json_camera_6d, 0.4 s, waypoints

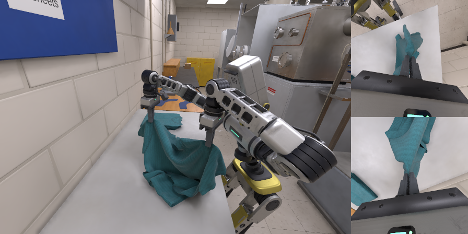R -122 12 797, -4 91 41, -33 37 -87, 4. L 127 97 600, -4 91 41, -57 31 -76, 4. Base. Camera 1501, 4 -91 -41
{"right": {"position": [-0.122, 0.012, 0.797], "rotation": [0.942, 0.168, -0.290, -0.333, 0.372, -0.866], "gripper": 0.004}, "left": {"position": [0.127, 0.097, 0.600], "rotation": [0.822, 0.261, -0.507, -0.568, 0.313, -0.761], "gripper": 0.004}, "base": [0.000, 0.000, 0.000]}

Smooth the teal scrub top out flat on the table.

{"right": {"position": [-0.108, -0.024, 0.815], "rotation": [0.830, 0.256, -0.495, -0.556, 0.317, -0.768], "gripper": 0.000}, "left": {"position": [0.125, 0.083, 0.578], "rotation": [0.741, 0.294, -0.603, -0.670, 0.275, -0.690], "gripper": 0.001}, "base": [0.000, 0.000, 0.000]}
